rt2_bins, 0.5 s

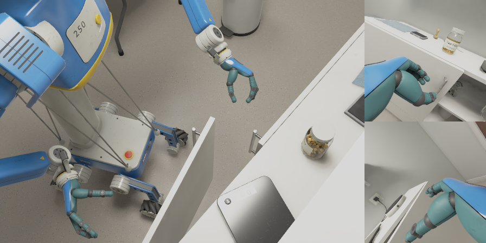R 276 -431 877, 100 -4 -5, -4 -100 -2, 96, tips 15 -12 123, 21 106 124, 4 106 125. L 570 52 842, 21 -83 -52, -95 -29 8, 31, tips 15 -24 124, 21 -69 125, 4 -71 125. Base. Camera 628 -607 1927, -18 43 -88, 96 29 -6

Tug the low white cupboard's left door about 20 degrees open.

0 128 128 128 128 128 128 0 128 128 128 128 128 128 128 128 128 154 100 97 175 132 163 162 128 128 128 128 128 128 128 128 128 128 128 128
